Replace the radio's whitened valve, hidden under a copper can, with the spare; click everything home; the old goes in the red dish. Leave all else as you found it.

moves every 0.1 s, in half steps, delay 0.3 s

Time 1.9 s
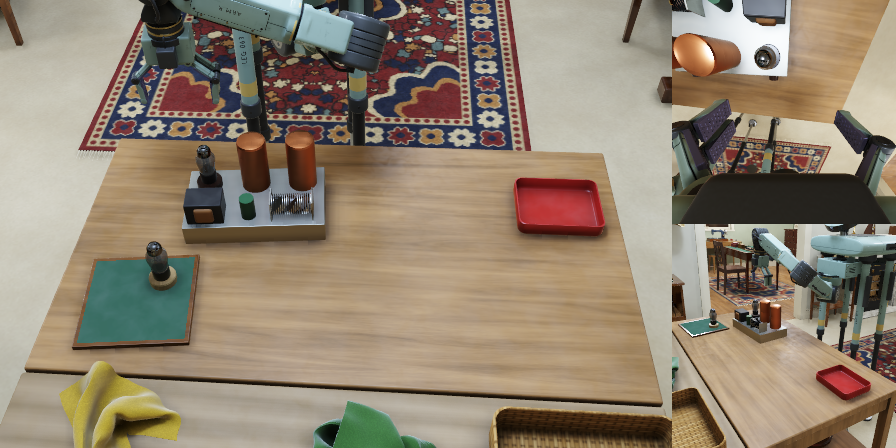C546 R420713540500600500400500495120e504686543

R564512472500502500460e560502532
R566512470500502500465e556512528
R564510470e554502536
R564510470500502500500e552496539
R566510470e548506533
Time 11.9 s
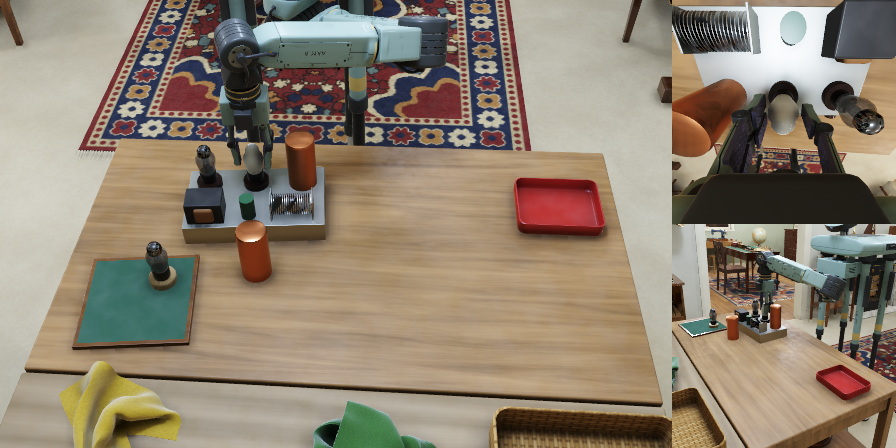C546 R452737527500600500400500499041e534698559

R500490500
R500476500
R500454500
R500432500
R500418500
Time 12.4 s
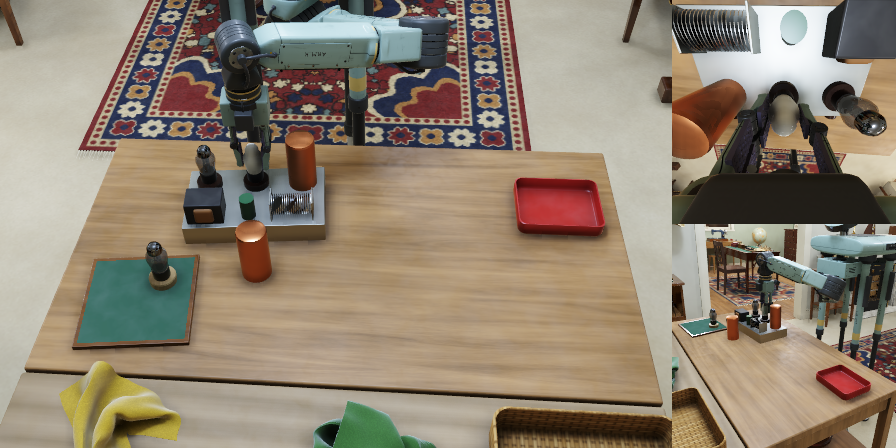C546 R452738527500600500400500499036e534698559

R500404500
R504396500
R510404501500498500500
R528436496496490498500
R549460493494482498500e520476537
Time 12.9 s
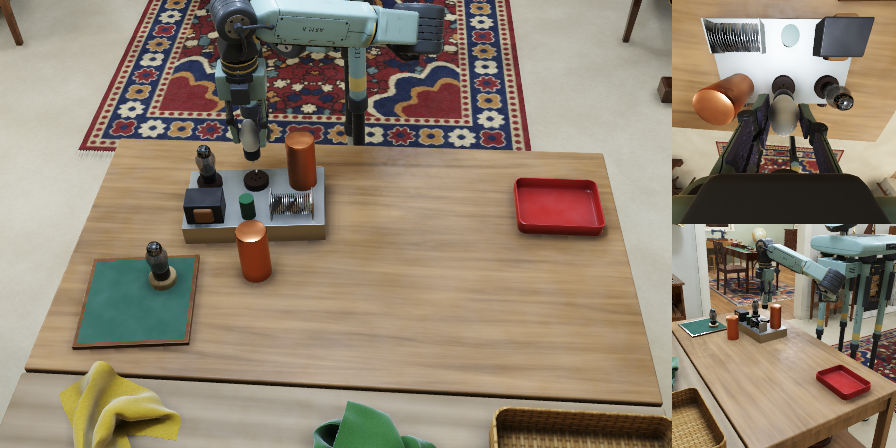C546 R452720527500600500400500499036e531690559

R573484491490472497500
R595492488488464497500
R603500487488462495500
R607502487488462495500
R609504487488464495500e545498581
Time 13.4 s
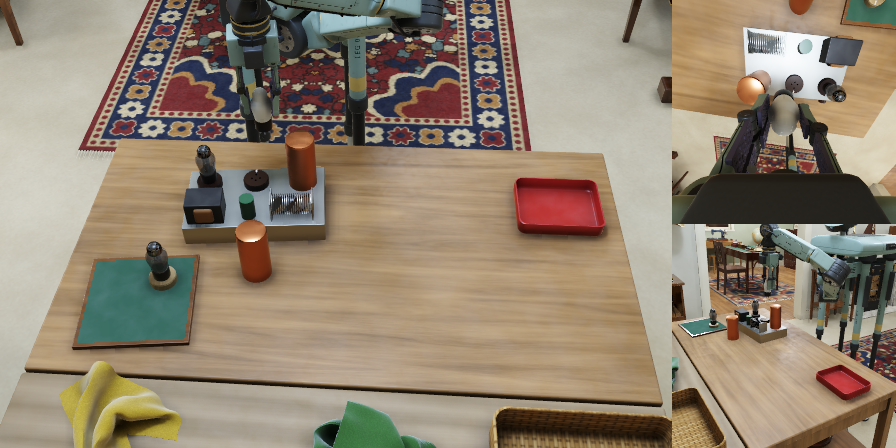C546 R462705525501600496401500487036e533683567

R613506487488468495500e540488591
R615510485488472495500e535498580
R615516485490476493500
R615522485492480493500
R611524487494484494500e525522550
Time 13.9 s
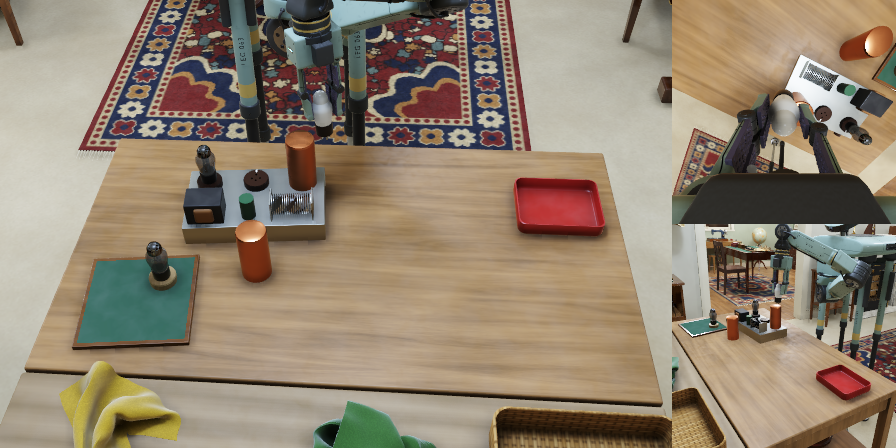C546 R490705522507599487410500456036e545684586

R613526487494484494500e516502561
R615526485492484493500e512500559
R615524487492484493500
R613526487494486494500
R615526485494486494500
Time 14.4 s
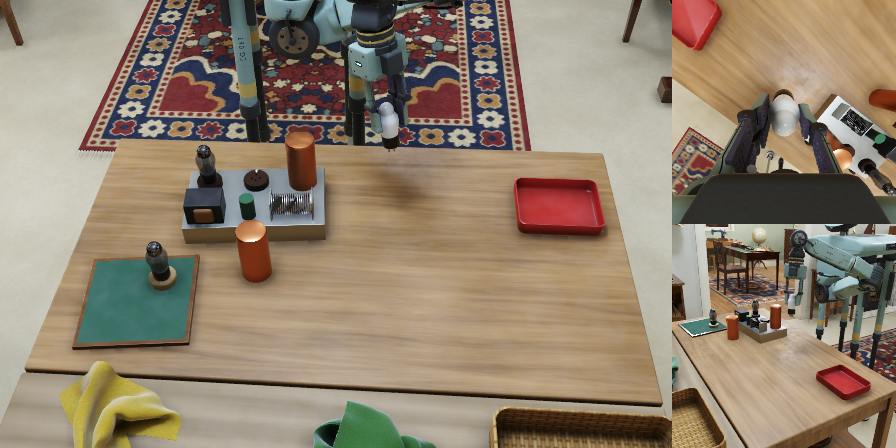C546 R519711519514597482419501441036e552688601

R613526485495486492500
R611524485493486492500
R613524487492484493500
R613526485492484493500
R611526485494486494500
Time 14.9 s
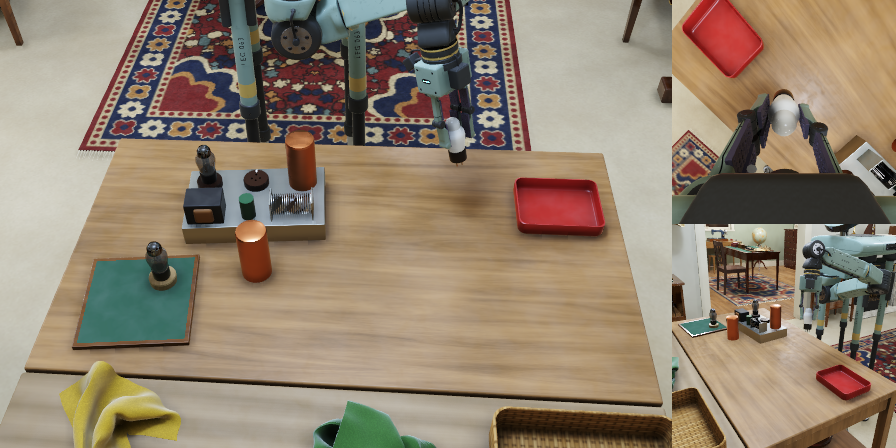C546 R548718515521596480427501431036e556693609

R609524485494486494500
R613526485492486493500
R611526485493484492500
R603528485493484492500
R581538487494488494500
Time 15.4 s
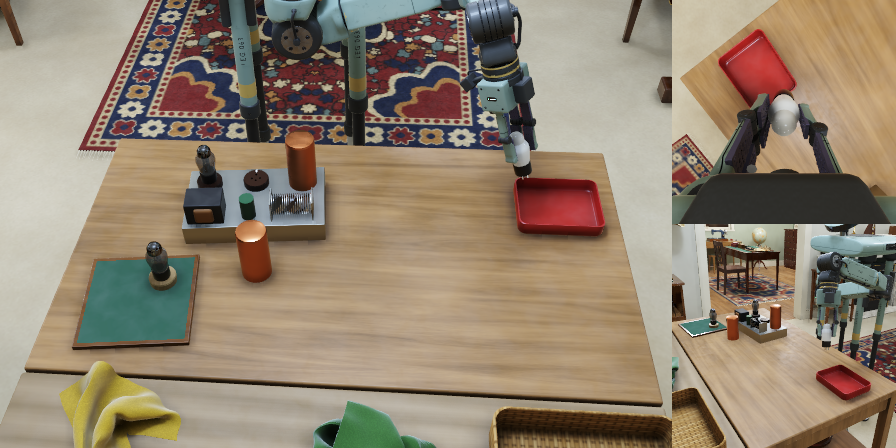C546 R577724512529593478437501422036e558698610

R559550492
R532548494498498498500
R510538495
R500522496
hold
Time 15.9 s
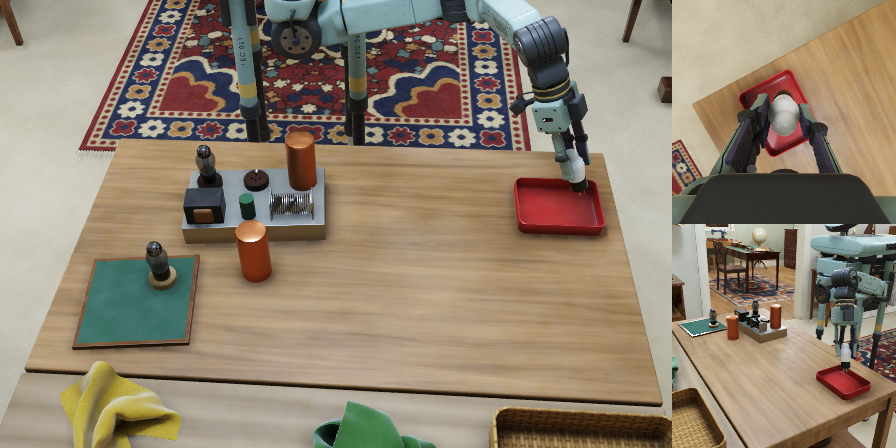C546 R601733510535591478446500416036e559703608

hold
hold
R498512502
R498526504
R498544506
R496552506
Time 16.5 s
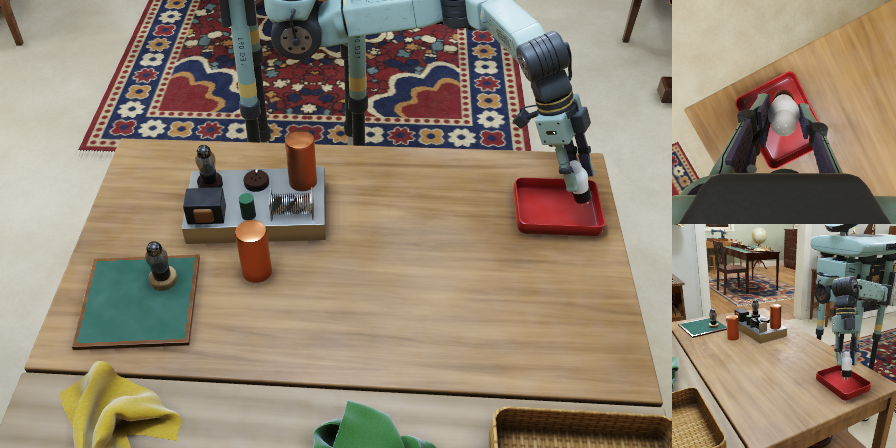C546 R603739509536591478447500415036e560706608

R487548509502500504500
R479536513505500508500
R479524515507500510500
R481526513509500515500
R485528511511500517500
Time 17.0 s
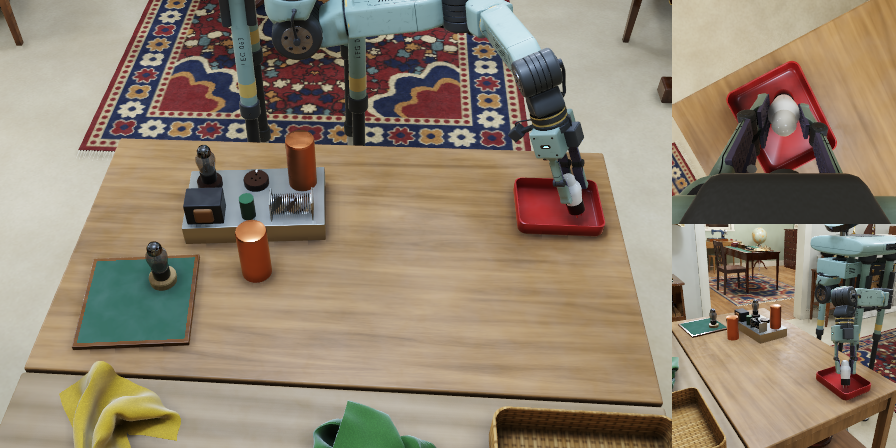C546 R601749511535591478447500415036e561710611

R485526509511500519500
R490522507511500519500
R492520505513500519500
R494520504513500517500
R494520504511500515500
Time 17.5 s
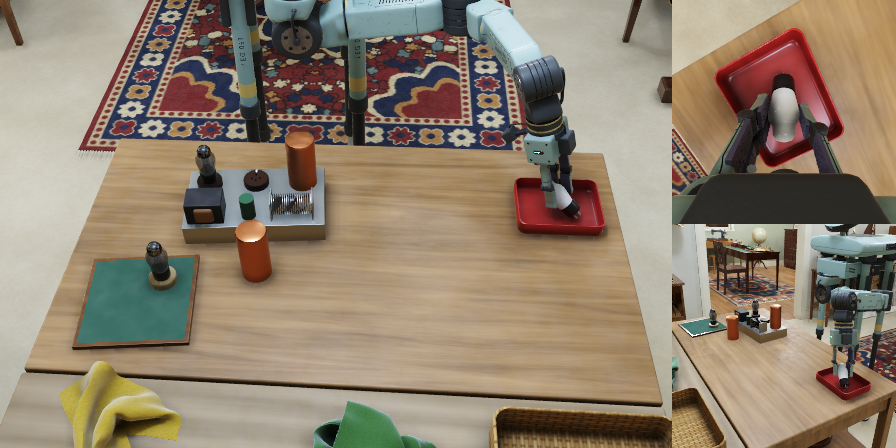C546 R596754514525596484447500415036e561712610

R496518502507500512500
R498516502507500510520
hold
hold
hold
